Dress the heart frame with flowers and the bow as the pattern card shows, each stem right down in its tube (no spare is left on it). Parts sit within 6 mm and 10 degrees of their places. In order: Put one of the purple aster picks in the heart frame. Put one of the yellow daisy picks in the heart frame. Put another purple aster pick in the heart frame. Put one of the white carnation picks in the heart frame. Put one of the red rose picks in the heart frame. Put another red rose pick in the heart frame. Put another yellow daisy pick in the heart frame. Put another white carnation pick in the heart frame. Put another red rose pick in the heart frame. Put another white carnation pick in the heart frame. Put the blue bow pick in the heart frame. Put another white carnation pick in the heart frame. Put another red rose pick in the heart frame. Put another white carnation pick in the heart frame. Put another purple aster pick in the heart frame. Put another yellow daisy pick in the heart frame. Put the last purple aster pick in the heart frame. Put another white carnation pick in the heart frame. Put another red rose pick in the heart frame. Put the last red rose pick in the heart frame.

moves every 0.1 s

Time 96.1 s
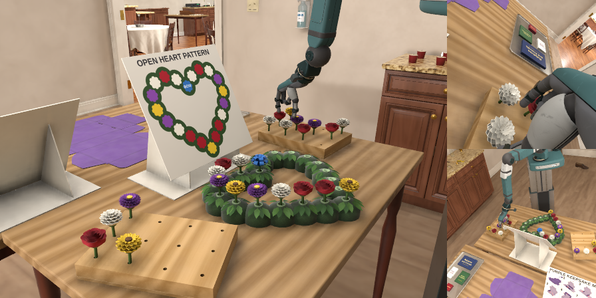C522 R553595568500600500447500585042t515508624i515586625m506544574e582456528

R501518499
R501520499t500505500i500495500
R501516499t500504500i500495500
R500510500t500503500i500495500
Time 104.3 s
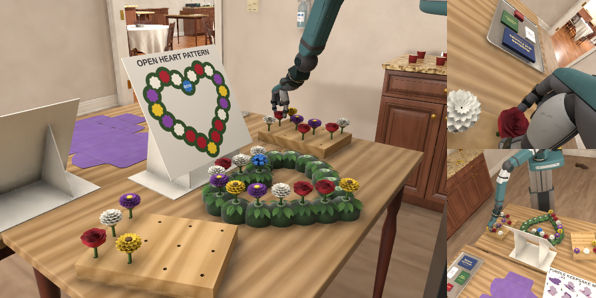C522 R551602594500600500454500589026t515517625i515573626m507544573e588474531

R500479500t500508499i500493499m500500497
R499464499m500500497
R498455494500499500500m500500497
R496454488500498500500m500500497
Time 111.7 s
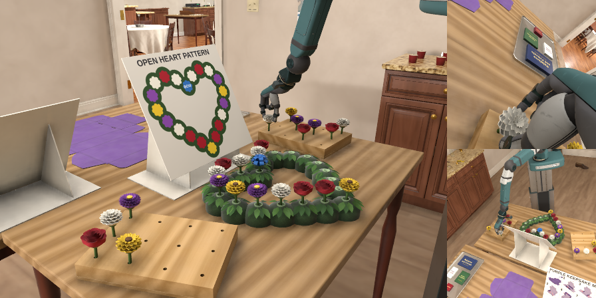C522 R540601579500600500444500583026t515519625i515576626m507543574e580469527

R500470498t500504499i500495499m500500499
R500472487500499500500t501506499i501493499m500500497
R499479475500497500500t501508499
R498486463500495500500i500493499m500500497
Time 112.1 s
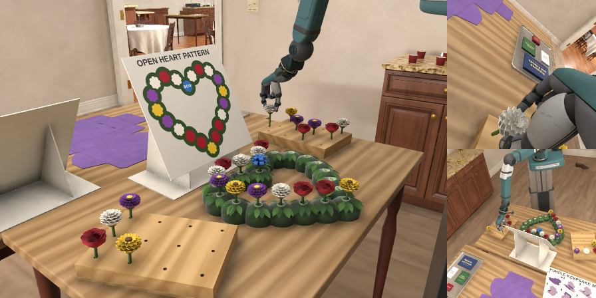C522 R540590572500600500442499581025t515519624i515574626m507543571e579456526

R498490454500494500500t500507499m500500497
R498494450500494500500m500500497
R498498449499493500500
R498501449499492499500m500500497
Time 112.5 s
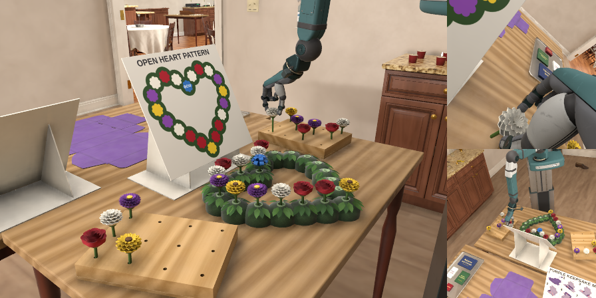C522 R540588550500600501434499575025t515519624i515574626m507543568e573449520

R498503450499492500500
R497504450500492500500
R497506453500492500500
R498508464499494500500
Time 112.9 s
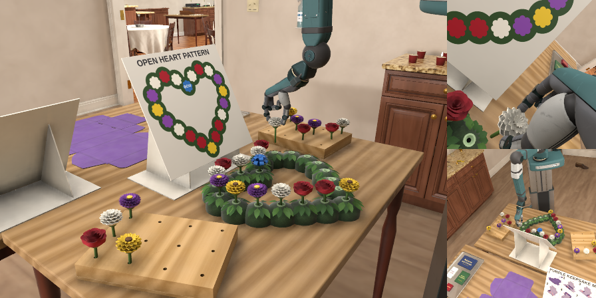C522 R539590530500600501425499567025t515519624i515574626m507543566e566449513

R498509478499496500500
R498506489
hold
hold
hold
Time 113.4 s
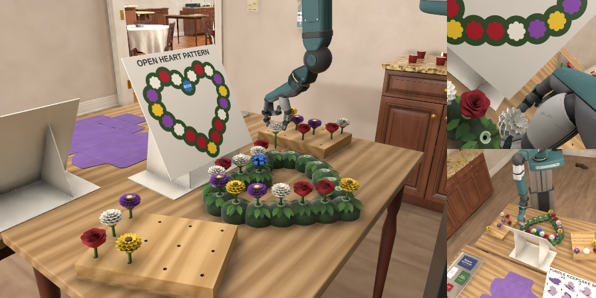C522 R539592526500600500424500565025t515519624i515574626m507543566e563451511

R499504498500499500500
R498510496
R498517497500499500500
R499521499
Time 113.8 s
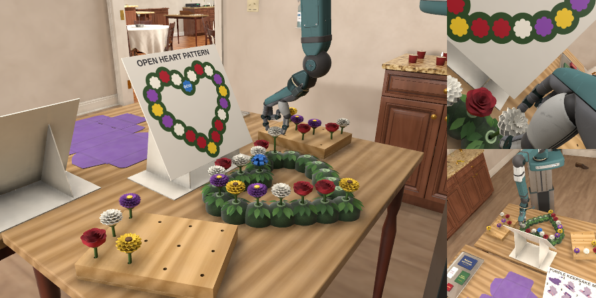C522 R538596525500600500423500564025t515519624i515574626m507543566e562455510

R500520500
R501516500
R501509500
hold
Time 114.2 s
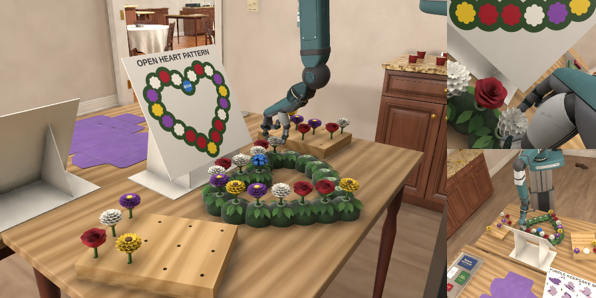C522 R538603525500600500423500564025t515519624i515574626m507543566e562462511

R500500500t499506499i502493499m500501499
hold
Rt499505499i501495499
R500501500t500502500i499499500m500499501
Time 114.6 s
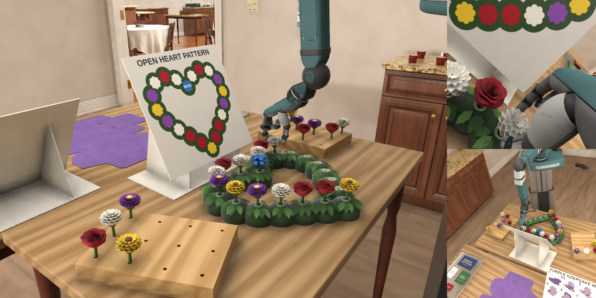C522 R538603525500600500423500564026t514519624i516574626m507544565e562462511

Rt501499500i499501500
R500500500t501497500i499503500
R500498500t501495500i500505500
R500489500t501489500i500512500m500500504
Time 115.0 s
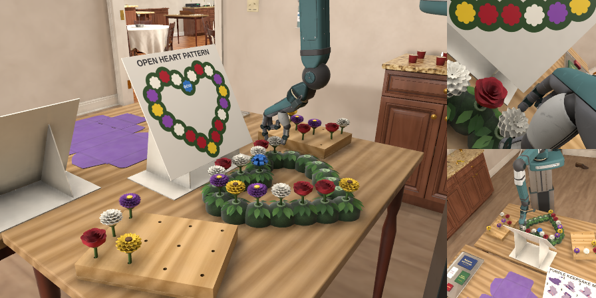C522 R538603525500600500423500564030t515516624i515578626m507543566e562462511

R500481501500501500500t500492500i500509500m500500506
R504478507500502500500t500495500m500500506
R508479517500504500500
R514484529500508500500m500500502
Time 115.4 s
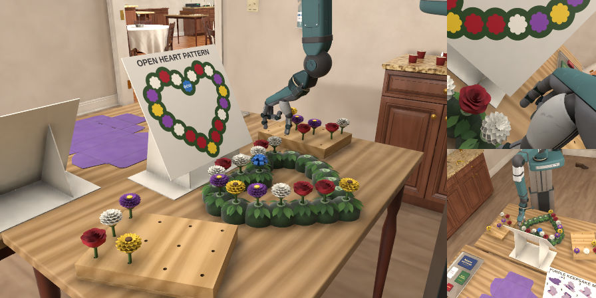C522 R540594529500600500425500566042t515508624i514586626m507543573e564453512

R519489539499510500500i500499500
R522493544500511500500
R523495546500511500500m500500501
R524498546500511500500
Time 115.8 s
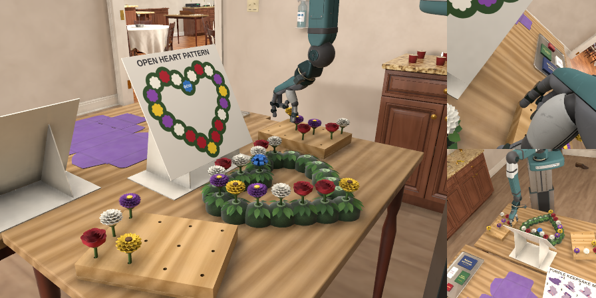C522 R548590546500600500437500578042t515508624i515586626m507543574e574450521

R524500546500510500500
R524501546500510500500
R524501546500509500500
R524503545501509500500
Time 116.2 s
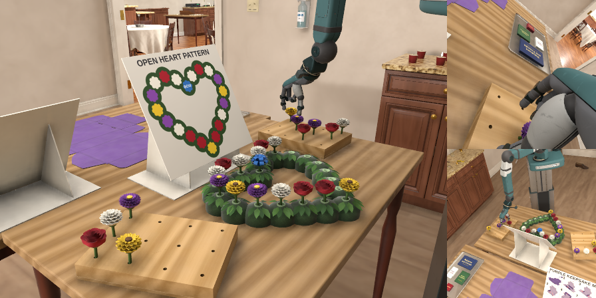C522 R558591566500600499450500586042t515508624i515586626m507543574e584452529

R522506542501508500500
R517508531500506500500
R511508519
R506505509
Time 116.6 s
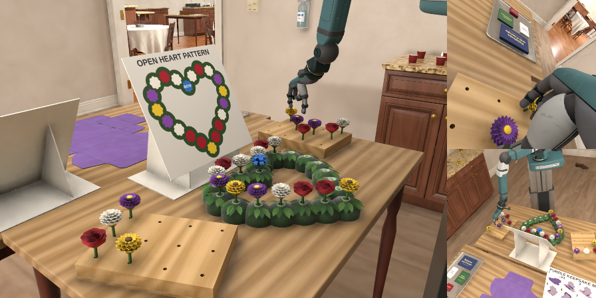C522 R565594580500600499458501591042t515508624i515586626m507543574e591457533

R502501503501500500500
hold
R501500500500500500500
hold
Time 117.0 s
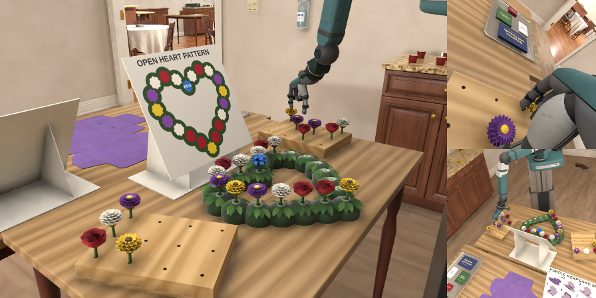C522 R566594581500600500458500591042t515508624i515586626m507543574e592457533

R500501500t500505500i500496500
R500508500
R501516500i500496500
R501519500t500503500i501496500
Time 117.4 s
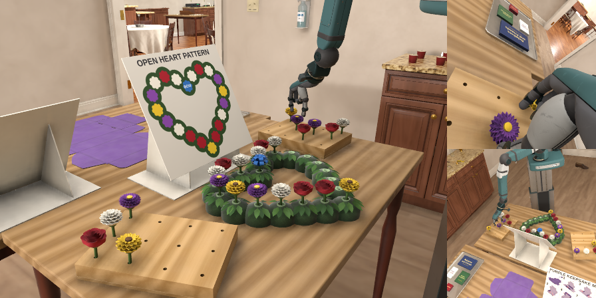C522 R566598581500600500458500591036t515512624i515582626m507543574e592461533

R500516500t500503500i501495500
R500510499t500503500i500495500
R500505499t500504500i500495500
R500502500t500504500i500494500
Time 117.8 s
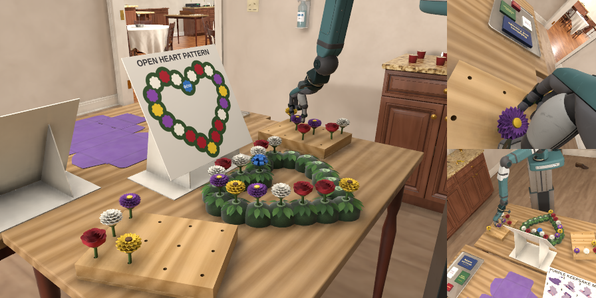C522 R566603580500600500458500591029t515515624i515576626m507543574e592466533

Rt500504500i500494500
Rt500501500i500497500
Rt501505499i501494498m500500498
R500498500t501506499m500500497
R500493500t501508499i501493499m500500497
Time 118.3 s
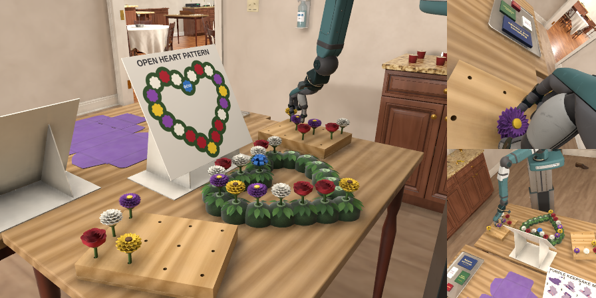C522 R566603581500600500458500591027t515517624i515573625m507543572e592466533

R500479500t500507499m500500497
R500465498m500500497
R498460489500499500500i500493499m500500497
R495461479500497500500
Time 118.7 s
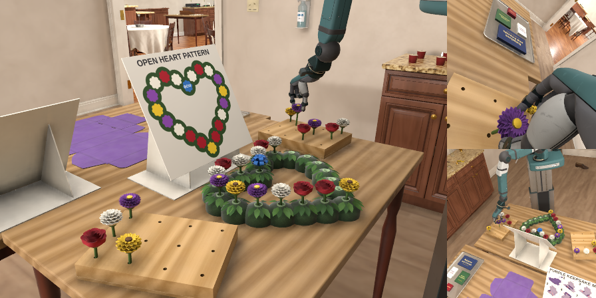C522 R565590579500600500457500590026t515517624i515573626m507543569e591453533

R491467468499495500500m500500497
R489475460499494500500
R488484455500493500500
R488490452499492500500
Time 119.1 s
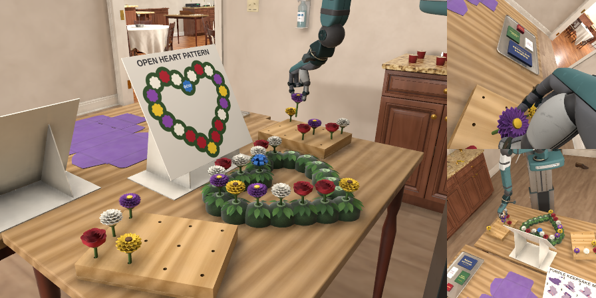C522 R561578562500600501450499586026t515517624i515573625m507543566e586439527

R487497452499492500500
R487502452500491500500
R487509451500490500500
R487514452499490500500
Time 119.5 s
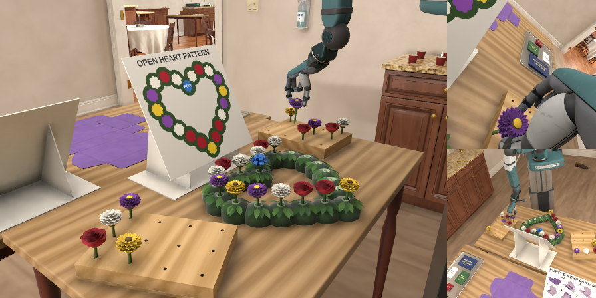C522 R557579542500600501438500579026t515517624i515573625m507543566e578438521

R488521458499491500500
R490527464499492500500
R493525476500495500500
R496519488500498501500
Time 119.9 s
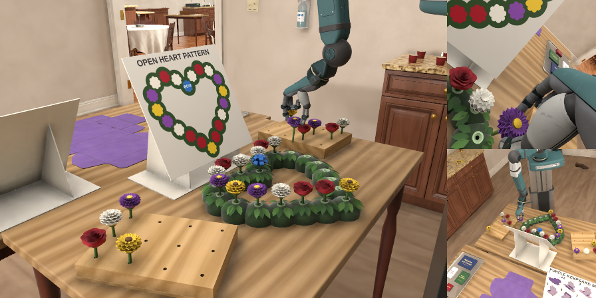C522 R553589527500600500430500571026t515517624i515573625m507543566e569449516

R498510496
R499503498
hold
hold
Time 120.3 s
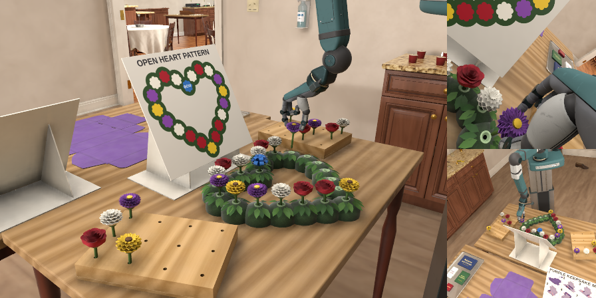C522 R553592526500600500430500571026t515517624i515573625m507543566e568452516

R500505497500499499500
R500510495500498499500
R499517497
R499521500
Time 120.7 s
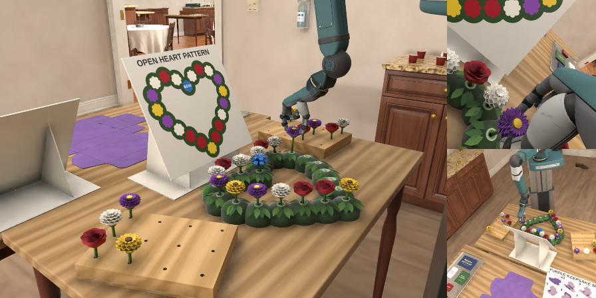C522 R552596524500600500428500570026t515517624i515573625m507543566e567456516

R500520500t499506500i501493499m500501500
R500516500
R500509500
R500503500
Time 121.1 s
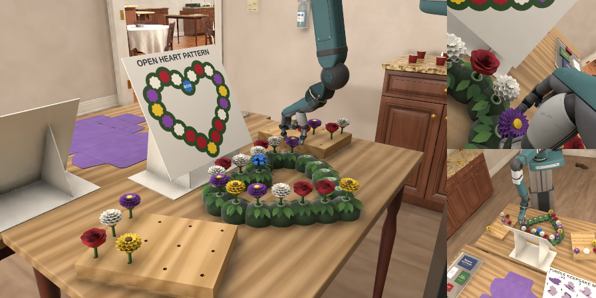C522 R552603525500600500428500570027t514517625i515573625m507544566e566463516

hold
hold
Rt500503500i500497500
R501501500t500499500i500499500
Rt500498500i500502500
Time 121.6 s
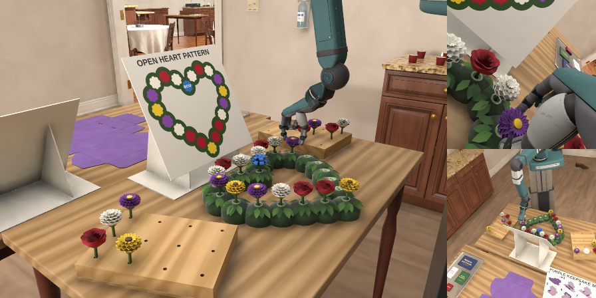C522 R552603525500600500428500570027t514517625i515573626m507544566e567463516

R500498500t500496500i500504500
R500489500t500490500i500512500m500500502
R500481501t500492500i500512500m500499505
R501478508500502501500t501495500i500507500m500500506
